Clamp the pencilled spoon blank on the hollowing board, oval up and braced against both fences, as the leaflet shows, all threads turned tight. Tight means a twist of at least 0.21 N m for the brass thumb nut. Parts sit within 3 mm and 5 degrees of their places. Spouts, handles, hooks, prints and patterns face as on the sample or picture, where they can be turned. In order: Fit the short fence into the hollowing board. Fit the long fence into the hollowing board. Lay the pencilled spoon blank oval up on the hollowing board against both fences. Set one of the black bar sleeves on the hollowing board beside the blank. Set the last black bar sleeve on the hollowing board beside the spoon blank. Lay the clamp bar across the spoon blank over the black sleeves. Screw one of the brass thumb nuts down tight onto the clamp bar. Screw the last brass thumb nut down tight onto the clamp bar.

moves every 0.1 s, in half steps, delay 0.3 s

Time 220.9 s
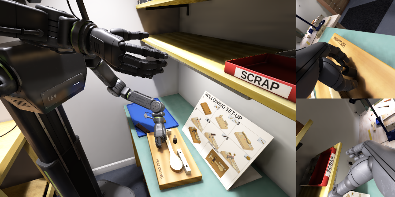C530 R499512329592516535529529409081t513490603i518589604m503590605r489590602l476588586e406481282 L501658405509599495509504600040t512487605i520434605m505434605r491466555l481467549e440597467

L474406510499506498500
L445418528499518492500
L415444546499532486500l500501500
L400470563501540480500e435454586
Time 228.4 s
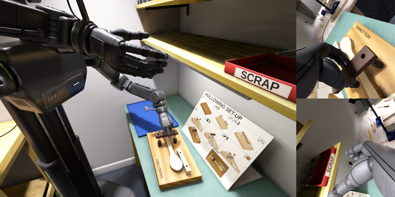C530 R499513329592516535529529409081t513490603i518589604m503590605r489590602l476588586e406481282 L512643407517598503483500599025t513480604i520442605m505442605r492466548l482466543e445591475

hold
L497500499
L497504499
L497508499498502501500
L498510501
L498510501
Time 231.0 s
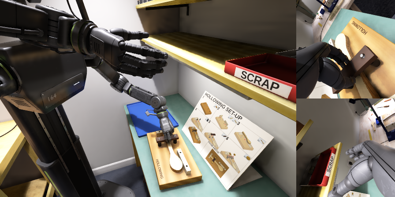C530 R499512330592516535529529409081t513490603i518589604m503590605r489590602l476588586e406481282 L512650407517599502483500599025t512480604i520442605m506442605r492465547l482465543e445592472

L497494499497500499500
L497500497
L497506497
L497512499
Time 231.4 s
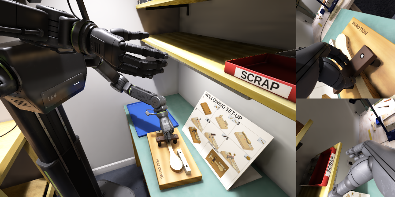C530 R499512330592516535529529409081t513490603i518589604m503590605r489590602l476588586e406481282 L512649407517599502483501599025t512480604i520442605m506442605r492465547l482465543e445592473

L497514499500500500500
L497514499
L497514499
hold
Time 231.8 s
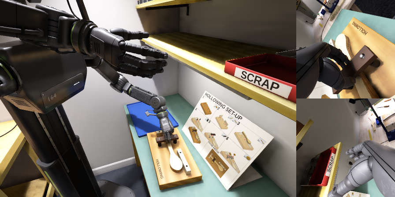C530 R499512330592516535529529409081t513490603i518589604m503590605r489590602l476588586e406481282 L512651407517598501483502599025t512480604i520443605m506442605r492465547l482465543e444593472

hold
hold
Lt502484496i499507498r500499500
Lt501492498i500504499m500503499
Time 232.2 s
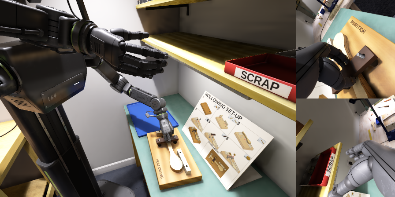C530 R499512330592516535529529409081t513490603i518589604m503590605r489590602l476588586e406481282 L512653407517598502483501599025t512480604i520443605m506443605r492465547l482465543e444593472

Lt500501500i501500500m500499500r500501500
Li500499500r500501500
Lt500501500i500498500m500498500
Lt500501500i499497500m500498500
Lt500503500i500496500m500496500
Lt500509500i500491500m500491500r500501503l500501501
Lt501512500i500487500m500487500l500502504
Lr500501506l500501503
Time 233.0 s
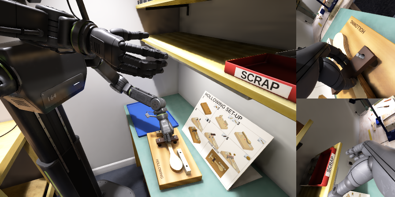C530 R499512329592516535529529409081t513490603i518589604m503590605r489590602l476588586e406481282 L512653407517598502483501599030t512483604i520440605m506440605r492465547l482465543e444593472

Li500494500l501501505
Lt500502500
Lr500500503l501501503
L498498501
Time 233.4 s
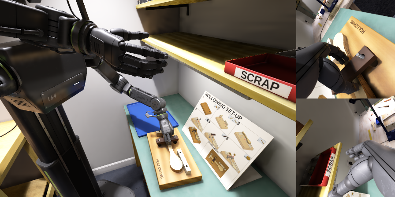C530 R499512329592516535529529409081t513490603i518589604m503590605r489590602l476588586e406481282 L512653407517598502483501599055t513495604i520427605m506427605r492466552l482467546e444593472

L498496501l500500501
L499482503l500500501
L497462503
L498446522498498501500
L498440550497492499500
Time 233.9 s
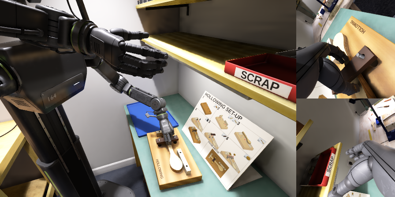C530 R499512329592516535529529409081t513490603i518589604m503590605r489590602l476588586e406481282 L512653407517598501483501599056t513495604i520427605m506427605r492466555l482467549e444593472

L499450584493488494500
L498468615491484488500
L498486632494482485500e442456577
L498502641496480484500
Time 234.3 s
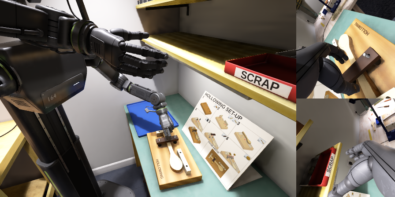C530 R499513329592516535529529409081t513490603i518589604m503590605r489590602l476588586e406481282 L512644413518598501480503598056t512495604i520427605m506427605r492466555l482467550e442589479

L501512644501478491500
L503518643503476501500
L504524640503476514500
L504532636502478527500
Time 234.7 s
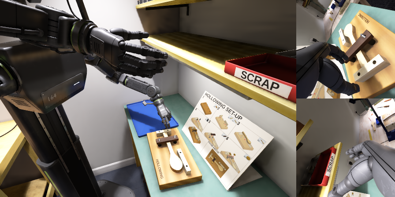C530 R499512330592516535529529409081t513490603i518589604m503590605r489590602l476588586e406481282 L512643431525597499472508596056t512495604i520427605m506427605r492466555l482468550e436584488

L505540623498480533500
L504550608495482536500
L505554582495484530500
L501558556495488519500
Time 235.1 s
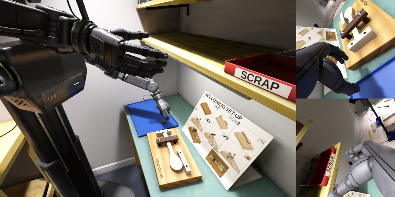C530 R499512330592516535529529409081t513490603i518589604m503590605r489590602l476588586e406481282 L512647453516599503460504591056t512495604i520427605m506427605r492466555l482468550e432578495

L499546530
L496528512500498504500
hold
hold
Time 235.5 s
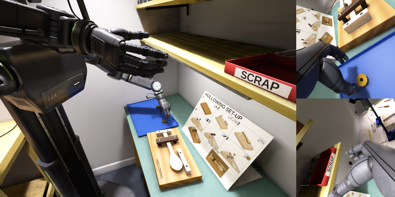C530 R499512330592516535529529409081t513490603i518589604m503590605r489590602l476588586e406481282 L513656466501600500452501588056t512495604i520427605m506427605r492466555l482468550e437579492

hold
hold
L498514501t500496500i500503500m500503500
L499530503502498499500t500495500i500505500m500505500
L499542503t500495500
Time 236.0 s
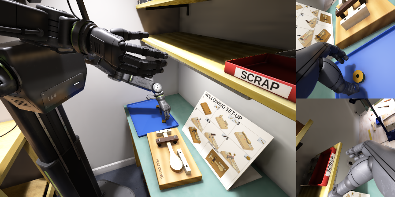C530 R499512330592516535529529409081t513490603i518589604m503590605r489590602l476588586e406481282 L512659467500600500452500588056t512495604i520427605m506427605r492466555l482468550e438581490

L498546501t500495500i500505500m500505500
L497542499t500495500i500505500m500505500
L497534499i500505500m500505500
L497522499t500496500i500505500m500505500
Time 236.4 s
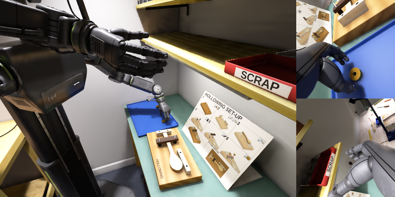C530 R499512330592516535529529409081t513490603i518589604m503590605r489590602l476588586e406481282 L513664468500600500451500587046t513490604i520432605m506432605r492466555l482468550e440584487

Lt500496500i500505500m500505500
Lt500496500i500505500m500505500
Lt500496500i500505500m500505500
Lt500496500i500505500m500505500
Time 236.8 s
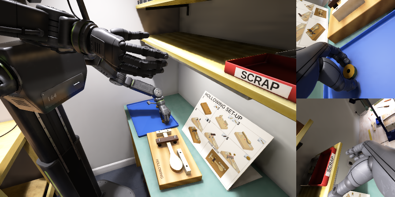C530 R499512330592516535529529409081t513490603i518589604m503590605r489590602l476588586e406481282 L513669468500600500451500587036t513486604i520437605m506437605r492466555l482468550e441586484

Lt500496500i500505500m500505500
Lt500496500i500505500m500505500
Lt500499500i500501500m500501500
Lt500494499i500502499m500502499
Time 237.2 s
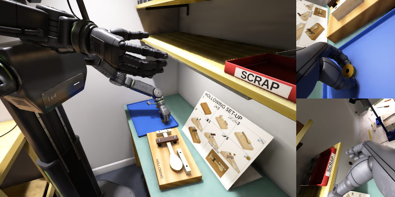C530 R499512330592516535529529409081t513490603i518589604m503590605r489590602l476588586e406481282 L513669468500600501451499587026t513482605i520443605m506443605r492466555l482468550e441586483

Lt501489497i499504498m500503498r500500498l500500498
L498496501t501487497i499506498m499505498
L497480499r500500497l501500498
L499462498i499507499m500506498l501499498
L499440492499498498500m500506498r500500498
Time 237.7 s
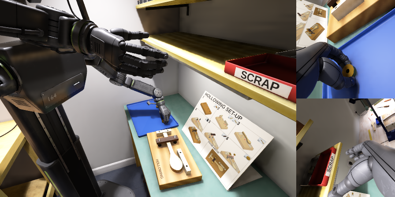C530 R499512330592516535529529409081t513490603i518589604m503590605r489590602l476588586e406481282 L513669468500600501451499587023t513480604i520444605m506445605r492466554l482467549e441586484

L501424480499496498500t501488497r500500498l500500498
L502414456501490491500
L505412431503482481500r500500498l500500498
L509420404500476474500
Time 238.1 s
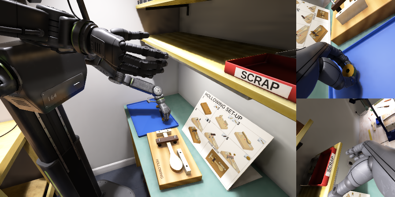C530 R499512330592516535529529409081t513490603i518589604m503590605r489590602l476588586e406481282 L513663467500600501450499587022t513480604i520445606m505445605r492466552l483467547e440584486

L511428386496474469500r500500498l500499498
L514438372492472475500
L516448367489472483500e475560443
L522454365488472496500r499499499l500499499e494576419
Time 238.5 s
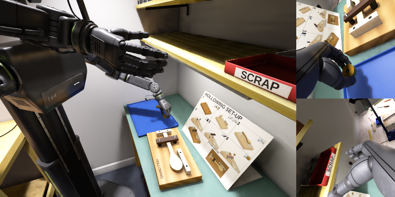C530 R499512330592516535529529409081t513490603i518589604m503590605r489590602l476588586e406481282 L515649455511599503441504581022t513480604i520445606m505445605r492466550l482467544e433579493

L522462366488472509500
L526468369493472520500
L525476374495472526500
L522488386499476524500t500488497r500499499
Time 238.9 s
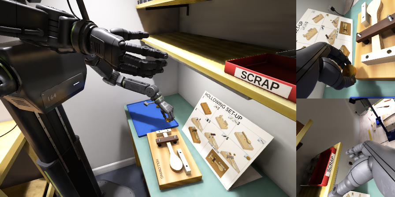C530 R499512330592516535529529409081t513490603i518589604m503590605r489590602l476588586e407481282 L518643436517599500432511572022t513480604i520445606m505445605r492466548l482466543e430586487

L519500402499480520500
L512514427501486513500
L506522450
L500520474
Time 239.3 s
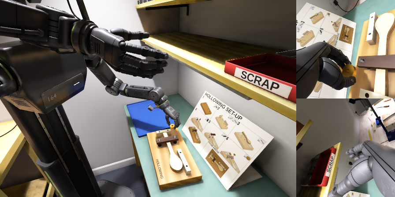C530 R499513329592516535529529409081t513490603i518589604m503590605r489590602l476588586e406481282 L522640415503600499420502560022t512480604i520445606m505445605r491465547l482465543e438597467

L499512487
hold
hold
hold
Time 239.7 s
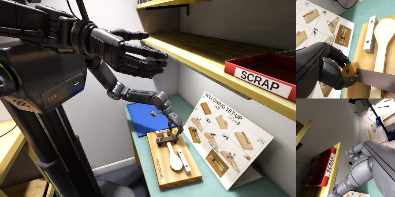C530 R499512329592516535529529409081t513490603i518589604m503590605r489590602l476588586e406481282 L523643409500600500418500557022t512480604i520445606m505445605r491465547l482465543e440599461

hold
L499500503497500499500
L500504504493500498500
L500508506
L500510504
L499510503
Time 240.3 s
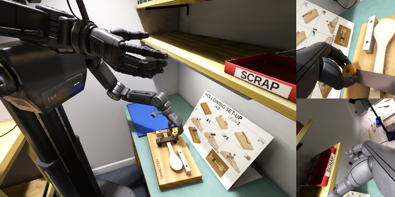C530 R499512329592516535529529409081t513490603i518589604m503590605r489590602l476588586e406481282 L523644409500600499418500557022t512480604i520445606m505445605r491465547l482465543e440599461

L498512501498500501500
L496514501t502489497i499508497r500499499
L498514501
L498514501
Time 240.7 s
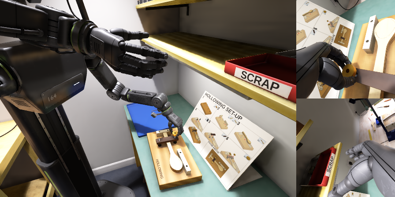C530 R499512329592516535529529409081t513490603i518589604m503590605r489590602l476588586e406481282 L523645409500600497418502557022t512480604i520445606m505445605r491465547l482465543e440599461

L498512501
hold
L498498501
hold
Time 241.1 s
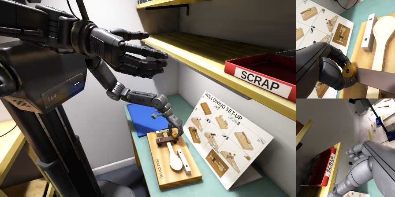C530 R499512329592516535529529409081t513490603i518589604m503590605r489590602l476588586e406481282 L523648409500600496418502557022t513480604i520445605m505446605r492464547l482465543e440599461

L498498501
hold
hold
hold
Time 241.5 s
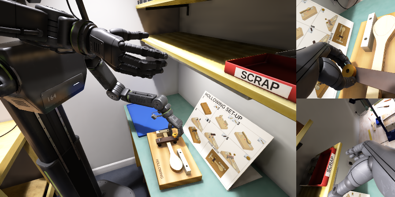C530 R499512329592516535529529409081t513490603i518589604m503590605r489590602l476588586e406481282 L523648409500600496418502557022t513480604i520445605m505446605r492464547l482465543e440599461

L496498501499516498500
L496498500499536498500
L496500500499568498500t500488498m500504499
L497500499500598496500e577454536
L496500500499618496500
L496500500498628494500
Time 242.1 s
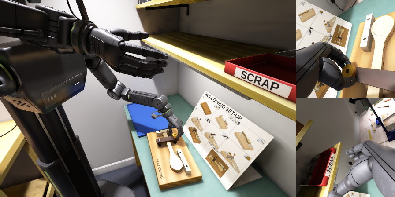C530 R499513329592516535529529409081t513490603i518589604m503590605r489590602l476588586e406481282 L523648409500600496422502563022t513480604i519445605m505446605r492464547l482465543e441598463

L496498500496632495500
L495498498496626495500e603450457
L497496499497594497500
hold
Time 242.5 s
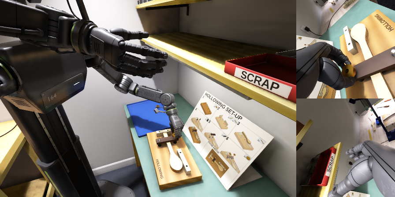C530 R499512330592516535529529409081t513490603i518589604m503590605r489590602l476588586e406481282 L523648409500600497477503597022t511480604i519445605m505445605r492464547l482465543e458589466

Lt502487497i500506498
hold
hold
hold
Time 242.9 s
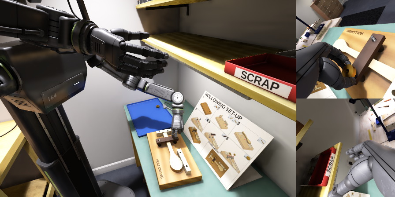C530 R499513329592516535529529409081t513490603i518589604m503590605r489590602l476588586e406481282 L523648409500600496525504597022t512481604i519446605m505446605r492464547l482465543e467585462

L497498499504500500500t501491498i499505499m500503499e507494502
L497498499508500499500t500497500i500502500m500501500e510490504
L496496500508494499500t500501500i500499500m500499500e509488512
L496496501504482499500t500501500i500499500m500499500
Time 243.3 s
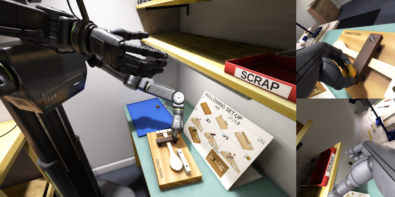C530 R499512330592516535529529409081t513490603i518589604m503590605r489590602l476588586e406481282 L523648409500600496527504596022t512480604i520445605m505446605r492464547l482465543e468584461

L497496503502444499500t500501500i500498500m500498500
L496498501500402500500t500502500i500497500m500497500
L496498501500370500500t500503500
L496496500497356499500t500502500m500498500
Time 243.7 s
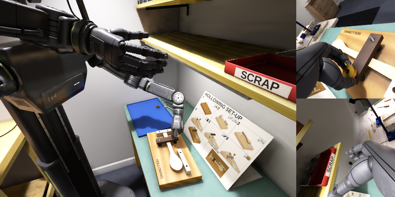C530 R499512329592516535529529409081t513490603i518589604m503590605r489590602l476588586e406481282 L523648409500600500521500598026t512482605i520444605m505444606r492464547l482465543e467583465

L495494498497350497500t500500499
L498494494496348495500t500499500m500501499
L501494497496346495500
L503494501498344494500
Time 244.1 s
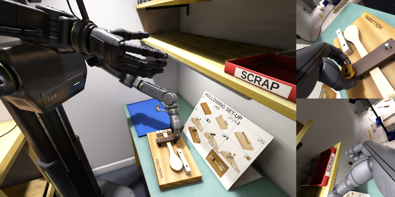C530 R499512330592516535529529409081t513490603i518589604m503590605r489590602l476588586e406481282 L523648410499600502465498594031t512484605i521441605m505440606r492464547l482465543e458586472

L502494506500342496500
L498496507503350497500e450554356
L496496506503388497500
L497496503503434497500e497512443
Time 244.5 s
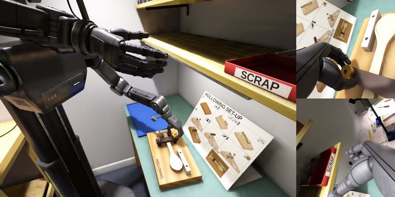C530 R499512330592516535529529409081t513490603i518589604m503590605r489590602l476588586e406481282 L523648408499600499405499530030t512484605i520441605m505441605r492464547l482465543e440600459

hold
L497500503
hold
Lm500502500
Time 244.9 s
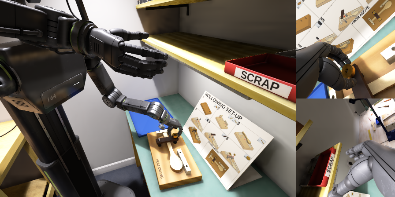C530 R499513329592516535529530409081t513490603i518589604m503590605r489590602l476588586e406481282 L523647409500600500404500474030t512483605i520441605m505440605r492464547l482465543e437604446

Lt501497500m500501500r500502509l500502507
L498498501500506500500t501494500m501500500
L497500503500518500500m500500499
L498500505500556500500t500495500m500500499
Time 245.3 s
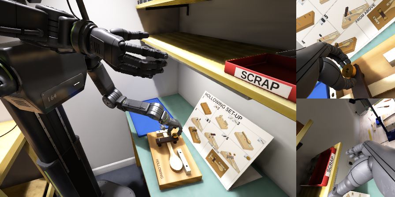C530 R499512329592516535529529409081t513490603i518589604m503590605r489590602l476588586e406481282 L523648409501600500404501471030t512483605i521441605m505440605r492464547l482465543e437604446

L500500504500598500500t500495500m499500500
L500498504500630500500t500499500
L499498503498646501500t500495499i499503500m500502500r500500499
L499498503498652501500t499490497i499505499m500504499r500500497l501500498
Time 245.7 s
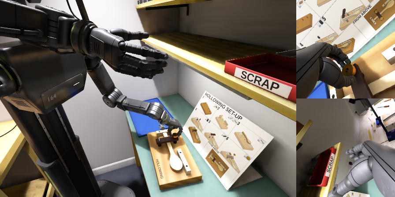C530 R499513329592516535529529409081t513490603i518589604m503590605r489590602l476588586e406481282 L523648409500600501401500487025t513478605i521441605m505440605r492466555l482467550e438602453

L500498506498652501500t499488496i499506499m500506498
L504496511498650501500
L508494510496648500500t498490497i500503499m500506498r500500498l501500498
L507492508496650500500r500500498
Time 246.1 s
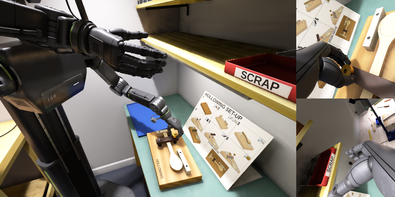C530 R499512330592516535529529409081t513490603i518589604m503590605r489590602l476588586e406481282 L522648408499600502421499561021t515476604i520444605m505441605r492466554l482467549e452589473

L505492502493644498500i499504499r500500498l500500498
L504490500491608499500t495492498r500500498l500500498
L506490498494564500500
Lt494491498m500506499r500500498l500499498
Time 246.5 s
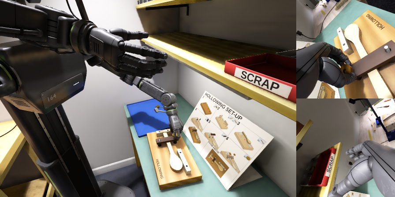C530 R499512329592516535529529409081t513490603i518589604m503590605r489590602l476588586e406481282 L522649410499600503479497598019t517474604i520444605m505441605r492466552l483467547e463582473

L503492497
hold
Lt494491497r500499499l500499499
L497498499500500500500
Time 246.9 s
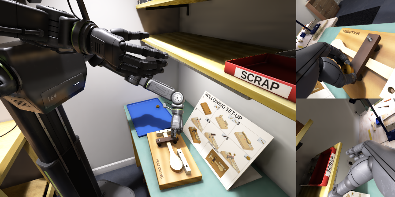C530 R499512330592516535529529409081t513490603i518589604m503590605r489590602l476588586e406481282 L522648410500600500525500597020t517475604i520444605m505441605r492466550l482467545e470580466

hold
hold
Lt494490497i500503499r500499499l500499499
L497498499
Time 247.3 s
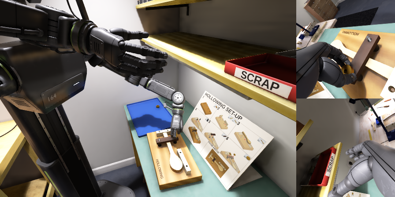C530 R499512330592516535529529409081t513490603i518589604m503590605r489590602l476588586e406481282 L522648410500600500527500596020t516476604i519445605m505441605r492465548l482466543e470580465

hold
hold
hold
Lt498490497i500502500r499499500
